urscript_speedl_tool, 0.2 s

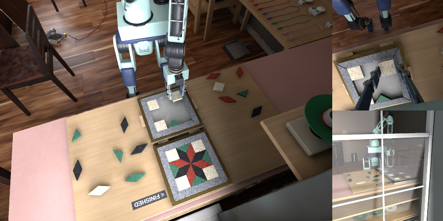R 14 802 571, 0 100 -1, 94 0 33, 48. Base. Camera 870, -4 86 51, 100 4 0

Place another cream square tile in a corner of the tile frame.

speedl(in_tool([0.005, 0.000, 0.020, 0.00, 0.00, -0.04]), a=5)
rq_move(181)
set_base([0.000, 0.000, 0.00])
